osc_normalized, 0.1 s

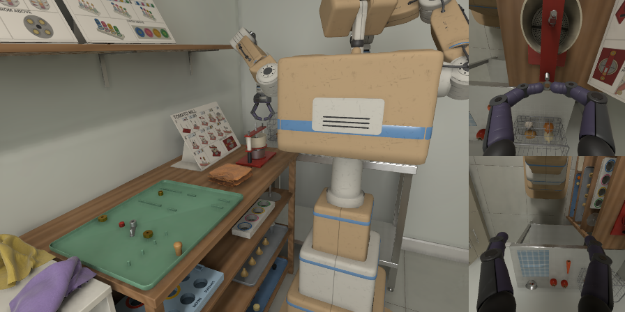R 284 15 329, 0 0 -100, 0 100 0, 126, tips 0 -74 146, 0 74 147. L 396 477 185, 0 0 -100, -12 99 0, 9, tips 0 13 129, 0 -12 130. Base. Camera -994 -112 518, 83 46 -33, 47 -88 -5

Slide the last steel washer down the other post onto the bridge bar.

[0.000, 0.000, 0.000, 0.000, 0.000, 0.000, -1.00, 0.000, 0.000, 0.000, 0.000, 0.000, 0.000, -0.010, -0.002, -0.007, -0.002, 0.015, 0.000, 1.00, 0.000, 0.000, 0.000, 0.000, 0.000, 0.000, 0.000, 0.000, 0.000]
